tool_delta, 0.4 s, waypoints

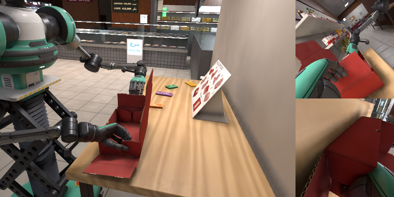R -65 447 566, 85 50 -15, 12 10 99, 0, tips 13 40 123, 19 53 125, 4 51 124, -12 49 121, -28 51 109. L -61 365 859, -5 88 -47, 10 47 87, 58, tips 15 -11 124, 21 -82 125, 5 -87 124, -13 -83 122, -27 -84 109. Base. Camera 487, 2 39 92, 100 -4 0

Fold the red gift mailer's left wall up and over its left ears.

R506501504500498500500t506527486i501484493m501494496r501496499l500501500 L498457535499500500501t500500500m499499501r500500500l499499500
